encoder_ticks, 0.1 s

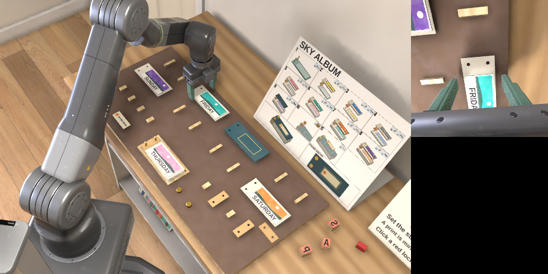R joints 18 58 67 0 55 117, 615 -247 52, 0 0 -100, 71 -71 0, 73. Torso joints 473. Base. Camera -429 -420 1208, 59 9 -80, 15 -99 0
2250,2704,2815,2048,2672,3382,73,473,0,0,2048

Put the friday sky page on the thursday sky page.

2250,2718,2816,2048,2657,3383,73,473,0,0,2048
